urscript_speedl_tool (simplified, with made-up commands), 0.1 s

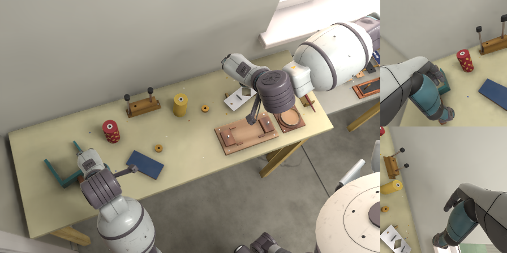R 236 897 586, 29 81 51, -78 -11 62, 47, tips 22 9 154, 21 99 155, 8 54 93. L -205 1112 311, 4 100 2, 64 -1 -76, 76, tips 22 -9 153, 30 -106 155, 6 -106 154. Base. Camera 1237, 8 91 40, 100 -8 0

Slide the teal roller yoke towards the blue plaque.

right: speedl(in_tool([0.000, 0.000, 0.000, 0.00, 0.00, 0.00]), a=5)
right: rq_move(181)
right: set_thumb([0.010, 0.022, 0.000])
right: set_index([0.009, -0.036, 0.000])
right: set_middle([0.000, 0.000, 0.000])
left: speedl(in_tool([-0.090, -0.167, 0.051, 0.03, 0.10, 0.05]), a=5)
left: rq_move(133)
left: set_thumb([0.000, -0.036, 0.000])
left: set_index([0.000, 0.043, 0.000])
left: set_middle([0.000, 0.037, 0.000])
set_base([0.000, 0.000, 0.00])
